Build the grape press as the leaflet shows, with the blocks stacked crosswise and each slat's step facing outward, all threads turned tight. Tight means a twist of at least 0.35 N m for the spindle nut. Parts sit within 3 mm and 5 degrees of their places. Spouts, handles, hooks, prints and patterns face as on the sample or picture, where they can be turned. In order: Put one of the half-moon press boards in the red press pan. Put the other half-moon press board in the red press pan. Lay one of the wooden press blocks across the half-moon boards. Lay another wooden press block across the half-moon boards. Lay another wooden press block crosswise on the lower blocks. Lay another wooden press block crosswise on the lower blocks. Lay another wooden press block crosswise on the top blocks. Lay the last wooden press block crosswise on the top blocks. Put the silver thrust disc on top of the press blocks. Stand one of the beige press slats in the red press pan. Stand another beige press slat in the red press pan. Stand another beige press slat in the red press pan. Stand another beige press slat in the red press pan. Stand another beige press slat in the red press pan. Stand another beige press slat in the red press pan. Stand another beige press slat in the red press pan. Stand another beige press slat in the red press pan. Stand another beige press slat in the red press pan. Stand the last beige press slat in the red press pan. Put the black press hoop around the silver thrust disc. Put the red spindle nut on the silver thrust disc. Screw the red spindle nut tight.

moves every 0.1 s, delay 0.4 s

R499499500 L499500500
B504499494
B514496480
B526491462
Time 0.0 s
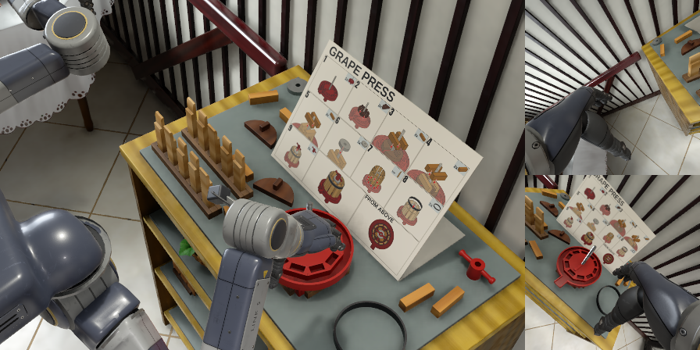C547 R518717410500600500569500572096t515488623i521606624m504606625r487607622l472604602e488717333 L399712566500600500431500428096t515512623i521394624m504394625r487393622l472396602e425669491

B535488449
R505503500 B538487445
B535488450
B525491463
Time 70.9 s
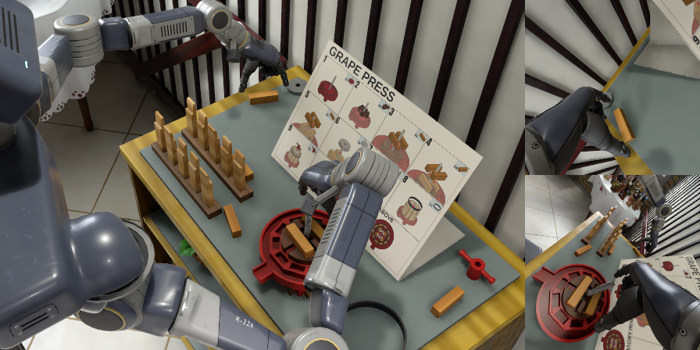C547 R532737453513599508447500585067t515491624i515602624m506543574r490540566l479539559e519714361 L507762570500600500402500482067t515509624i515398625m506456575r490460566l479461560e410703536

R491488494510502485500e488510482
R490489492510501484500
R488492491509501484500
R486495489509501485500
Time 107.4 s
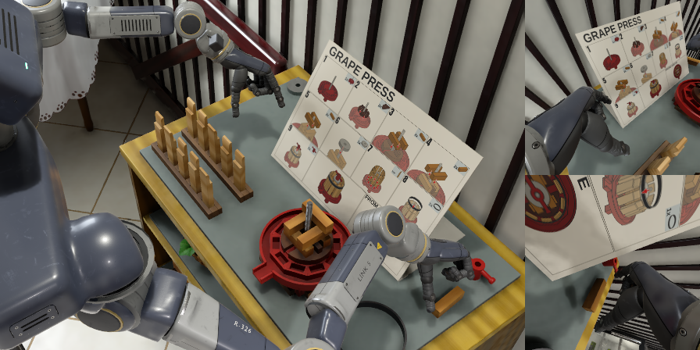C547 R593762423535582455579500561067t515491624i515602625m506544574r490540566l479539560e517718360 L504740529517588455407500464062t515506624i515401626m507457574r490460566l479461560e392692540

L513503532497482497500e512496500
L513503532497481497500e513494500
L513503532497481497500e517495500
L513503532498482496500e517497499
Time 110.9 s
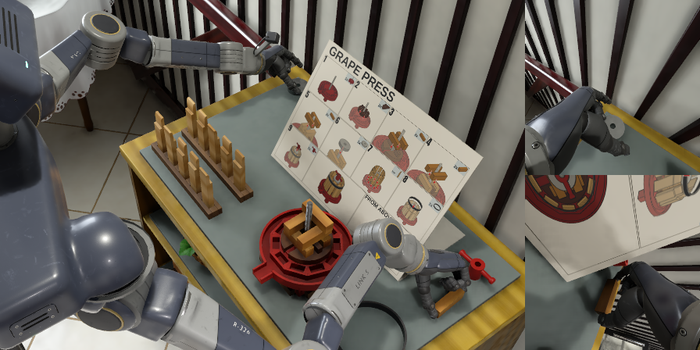C547 R593771423536582455579500562047t514504624i514589625m506544574r490540566l479539560e516721361 L528765582570571493490500401062t515506624i515401626m507457574r490460566l479461560e422700533

Rm500500497r500500497
Rm500500497r500500497l500500498
Rm500500497r500500497l500500498
R499499499
R499490499500499500500i502485499m500500497r500501497l500501498
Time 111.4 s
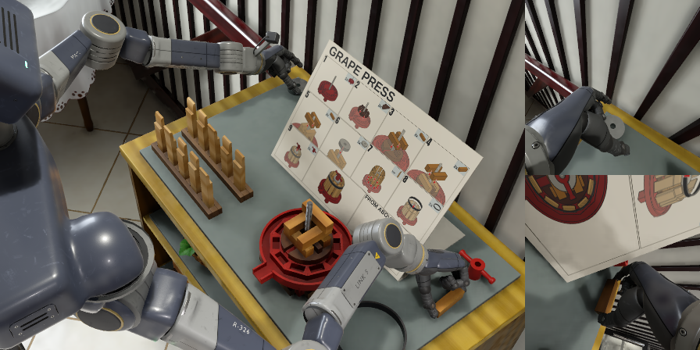C547 R593771423536582455578500562046t514504625i514587625m506544570r490540562l479540556e516722361 L528766582570571493490500401062t515506624i515401626m507457574r490460566l479461560e422700533

R497479498500497500500
R488470493500492500500m500500497l500501498e500489480
R477468488500487500500m500501498r499501499e494490467
R468472484500484500500e487494460
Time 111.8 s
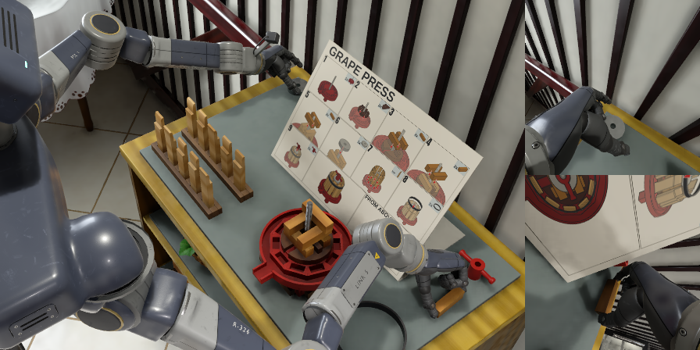C547 R593771423536582455578500562046t514504625i514587626m506544567r490540559l479540554e516722361 L528766582570571493490500401062t515506624i515401626m507457574r490460566l479461560e422700533

R463479482500482500500e481496458
R461485481500482501500m500501499r500502499l500501500e477496458
R461487481500482501500e474494460
R461489482500482500500e472492462
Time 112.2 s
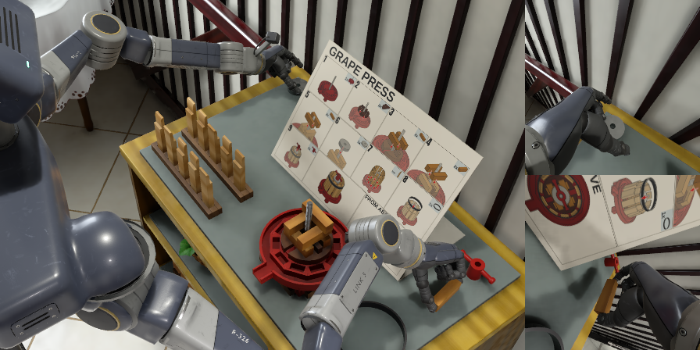C547 R587758420542582461569500573046t516504625i515587625m506544564r490541557l478541551e513718347 L529766582570571493490500401062t515506624i515401626m507457574r490460566l479461560e422700533

R461490483500482500500
R461490486500481501500
R462489490500481501500
R462489496500482500500
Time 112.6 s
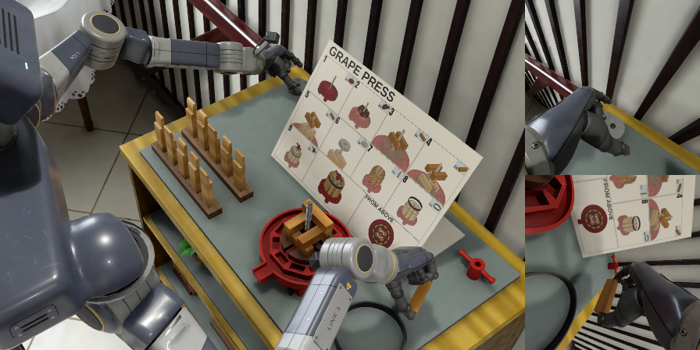C547 R571752413551582473547500589047t516504625i515586625m506545563r490543556l478542551e501715329 L528765582570571493490500401062t515506624i515401626m507457574r490460566l479461560e422700533

R462489502500482500500
R464488509500482501500
R466489515499481501500
R470489521500481500500
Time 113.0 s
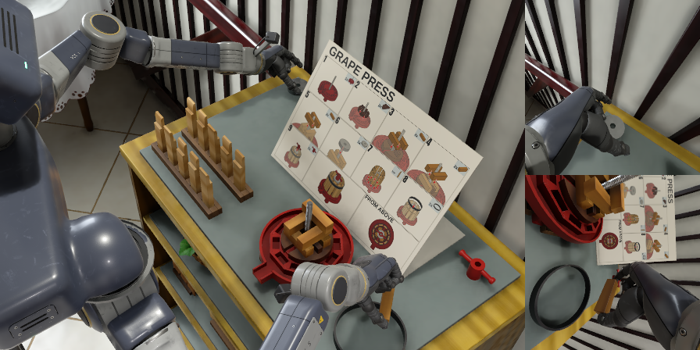C547 R555747408557582488521500598047t516504625i515586625m506545562r490543556l478542551e489709317 L528765581570571493490500401062t515506624i515401626m507457574r490460566l479461560e422700533

R473489526500482500500e516486505
R475490529500482501500e523487512
R475490532500482501500e526491515
R476490533500482500500e528495521
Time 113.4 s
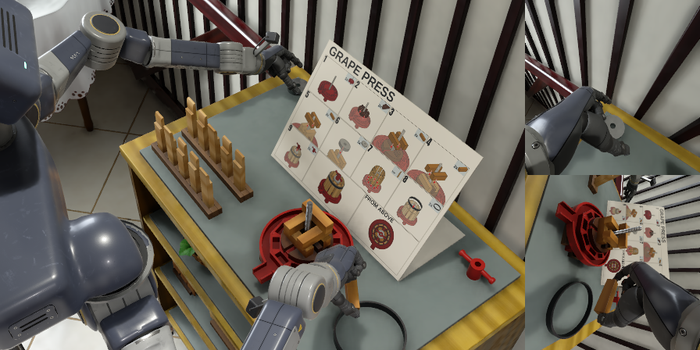C547 R540743414558582504493501600047t516504625i515586625m506545562r490543556l478542551e488702314 L528765581570571493490500401062t515506624i515401626m507457574r490460566l479461560e422700533

R476491534500482500500e529495523
R478493533501484500500
R481496530501486500500
R489501523500491500500
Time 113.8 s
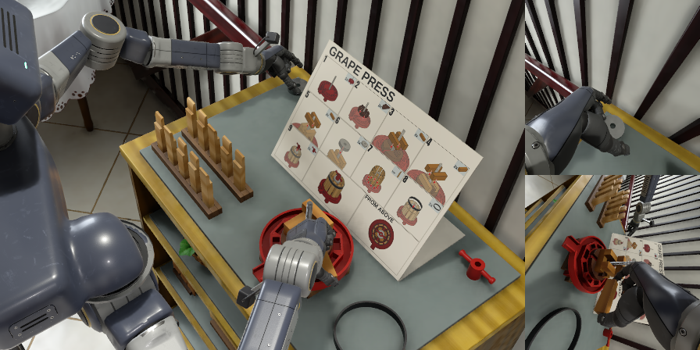C547 R529738428554582519466500594047t516504625i515586625m506545562r490543556l478542551e498697320 L528766581570571493490500401062t515506624i515401626m507457574r490460566l479461560e422700533

R495505515500496500500
R499505507
R499501501501499500500
hold
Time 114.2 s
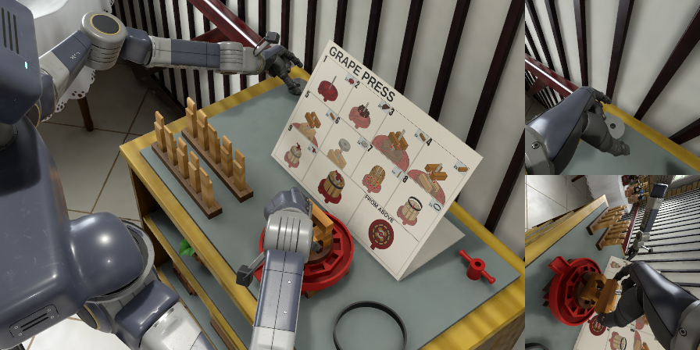C547 R521736442548582531446500584047t516504625i515587625m506545562r490543556l478542551e509697330 L528766582570571493490500401062t515506624i515401626m507457574r490460566l479461560e422700533

R499499499500500500500
hold
hold
hold
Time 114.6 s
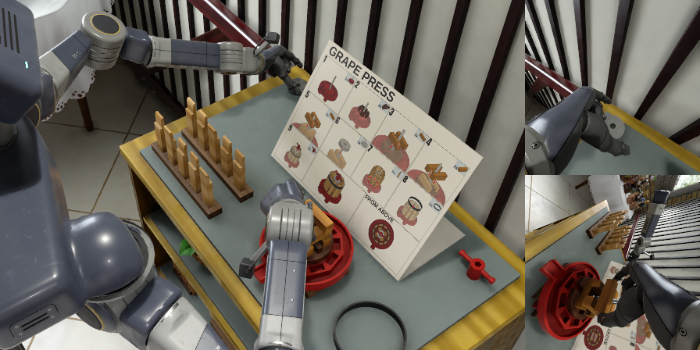C547 R520738445548582532444500583047t516504625i515586625m506545562r490543556l478542551e510698331 L528766582570571493490500401062t515506624i515401626m507457574r490460566l479461560e422700533

hold
R502504502500499500500
R504508504500498500500
R503508504500498500500
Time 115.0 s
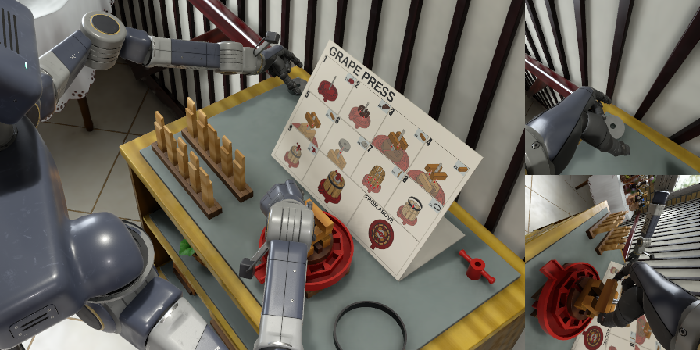C547 R520738445548582532444500583047t516504625i515586625m506545562r490543556l478542551e510698332 L528766582570571493490500401062t515506624i515401626m507457574r490460566l479461560e422700533

R500507502
hold
R499501499
hold
